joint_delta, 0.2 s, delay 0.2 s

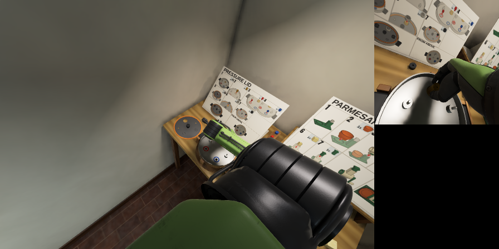R joints -15 36 108 -105 112, 293 -437 75, 0 0 -100, -28 -96 0, 21, tips 16 28 125, 24 63 126, 6 64 126, -10 42 56. Torso joints 867. Base. Head -37 54. Camera 109 -43 772, 46 -35 -81, -60 -80 0

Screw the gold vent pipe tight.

R321617573825297510t499495500i500507500m500506500r500498506 B500500500
